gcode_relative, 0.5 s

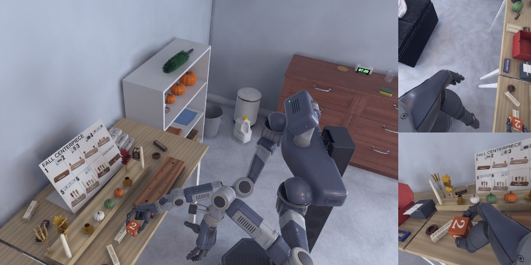R 713 151 94, 41 67 -62, 88 -45 10, 41, tips 15 17 124, 24 73 125, 6 73 125, -10 42 56, -22 42 51. L 469 348 315, 54 -36 -76, 17 -84 51, 96, tips 15 12 123, 21 -106 124, 4 -106 125, -13 -107 122, -28 -104 102. Base. Camera 480 1021 1355, -2 -78 -63, -100 -2 6

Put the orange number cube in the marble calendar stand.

T1 G91 G1 X-5.4 Y-51.9 Z86.2 A-13.0 B-4.9 C12.8 S26.0
